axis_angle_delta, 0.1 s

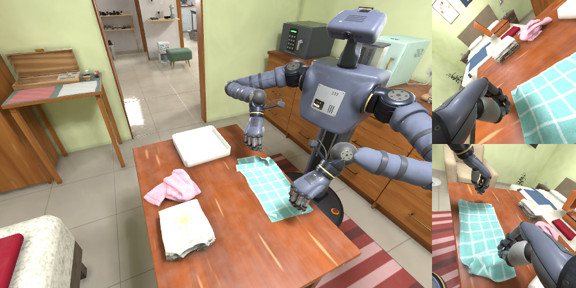R 447 -70 107, -8 19 -98, 86 51 3, 0, tips 15 41 124, 21 51 126, 4 50 125, -13 51 122, -28 53 109. L 535 198 81, 7 -2 -100, -97 24 -7, 0, tips 15 -42 123, 22 -51 125, 4 -50 125, -13 -51 122, -28 -53 110. Base. Camera 1033 412 679, -47 -65 -60, -81 59 0

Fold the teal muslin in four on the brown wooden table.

right position: 0.2 0.4 0.0; rotation: -0.23 -0.22 0.95 6.9; thumb: 0.0 0.3 -0.1; index: -0.1 -0.3 -0.1; middle: 0.0 0.0 0.0; ring: 0.0 0.0 0.0; little: 0.0 0.0 0.0
left position: 0.7 -0.7 -0.1; rotation: 0.51 0.86 -0.03 0.6; thumb: 0.1 -0.2 -0.1; index: 0.0 0.2 -0.1; middle: 0.0 0.1 -0.1; ring: 0.0 -0.1 0.0; little: 0.0 0.0 0.0
base: 0.0 0.0 0.0
